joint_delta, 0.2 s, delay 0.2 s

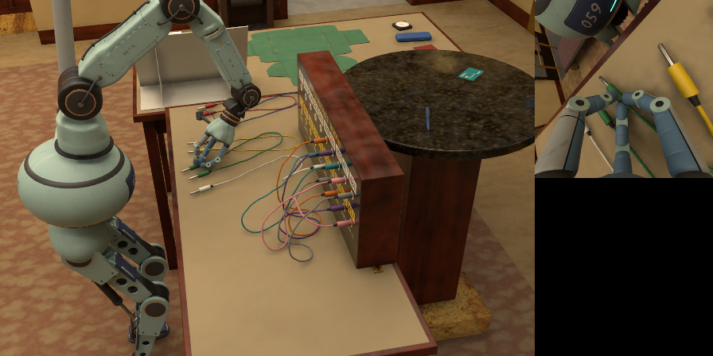R joints -4 40 110 -12 63 -6, 283 -22 12, -62 -23 -75, 70 25 -67, 7, tips 0 -18 148, 8 1 144, -8 1 144. Torso joints 278. Base. Camera 234 -1628 1085, 12 80 -58, 98 -18 -4

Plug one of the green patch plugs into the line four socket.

R498475512497508491495t500503499i484498492m515497492 B500500500
